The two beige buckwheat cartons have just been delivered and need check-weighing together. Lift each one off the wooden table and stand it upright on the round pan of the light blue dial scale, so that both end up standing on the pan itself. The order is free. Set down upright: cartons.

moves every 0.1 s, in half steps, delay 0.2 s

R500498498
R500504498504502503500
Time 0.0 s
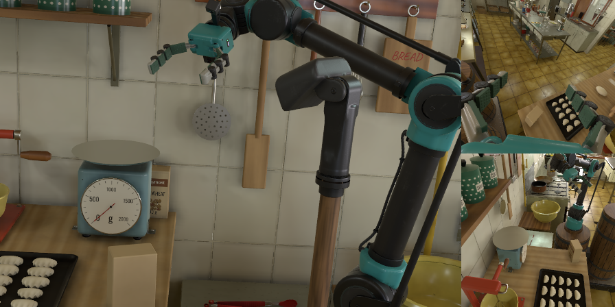C515 R474552573454545424414499551116

R499514496509504508500
R494532489519506518500
R491552484530510526500
R490566480539512530500
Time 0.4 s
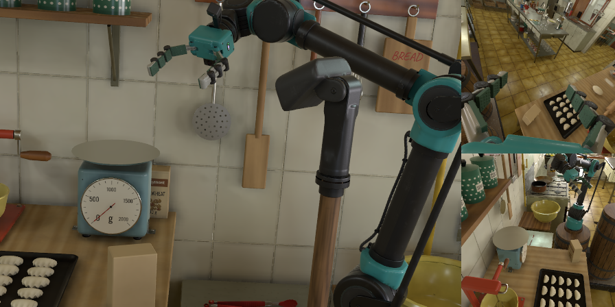C515 R474555573450546427415493553116

R488572479547514529500
R486576479552514526500
R487578481555512522500
R489578484558510517500
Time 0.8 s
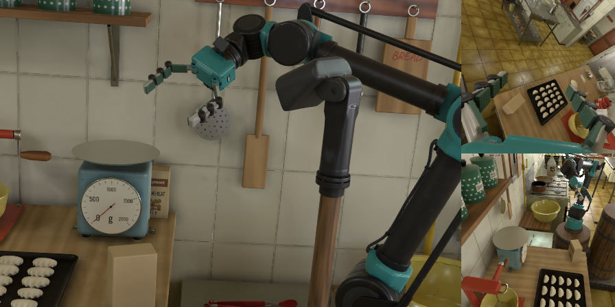C515 R471570568434554447425459552116

R489576484559510511500
R489574482558508505500
R487572481559506499500
R487572483558504495500
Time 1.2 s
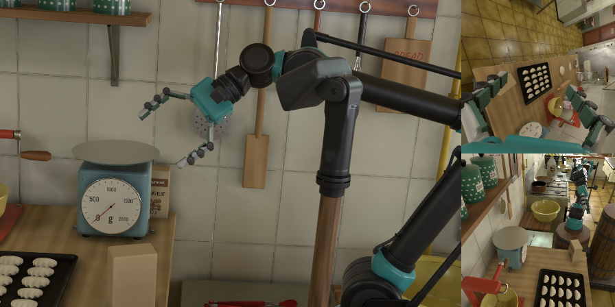C515 R468588565425562477434433533116

R486574485557502488500
R488576488555500480500
R486576487554500473500
R488576490551498469500
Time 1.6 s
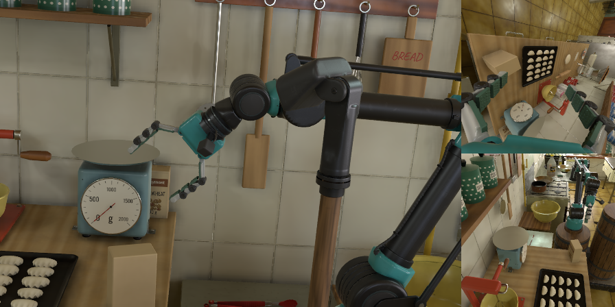C515 R465607561431571510428430500116

R488576490546496462500
R489578494539496454500
R489580496532494449500
R490576498524490448500
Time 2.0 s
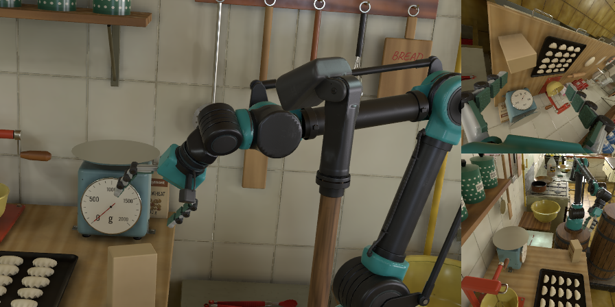C515 R462622559447578533415451479116

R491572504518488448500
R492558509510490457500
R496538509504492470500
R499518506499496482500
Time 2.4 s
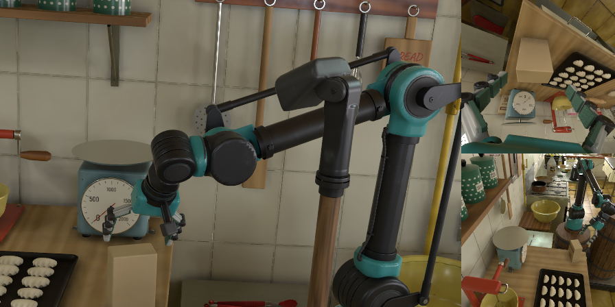C515 R460638560474586545406489467116

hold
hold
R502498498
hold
